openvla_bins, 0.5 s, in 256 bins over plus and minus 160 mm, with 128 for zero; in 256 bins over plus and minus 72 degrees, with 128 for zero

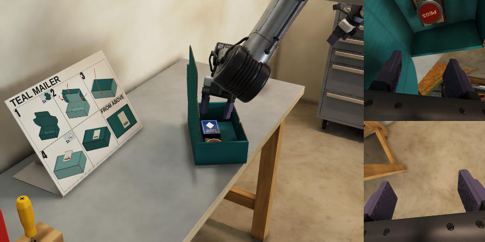R 689 -366 1879, -34 57 75, 72 -36 60, 94. L 103 -27 1293, -18 97 17, 90 23 -37, 64. Base. Camera 778, 1 -86 -50

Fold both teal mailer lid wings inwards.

128 128 128 128 128 128 255 128 128 128 128 128 128 173 101 128 135
